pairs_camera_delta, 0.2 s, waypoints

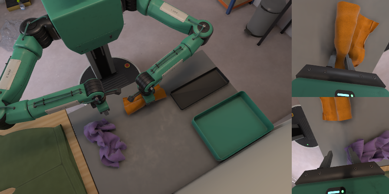R -210 57 991, 1 42 91, 44 82 -38, 54. L 2 20 1081, 2 42 91, -46 -80 38, 26. Base. Camera 1767, -2 -42 -91

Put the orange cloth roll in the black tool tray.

R: position x=-1 y=+2 z=-3 rotation rx=+0.3 ry=+4.2 rz=+9.0 | L: position x=+7 y=-9 z=-18 rotation rx=+0.0 ry=+0.0 rz=+0.0 grip=-3 | base forward=+0 left=+0 turn_left=+0.0
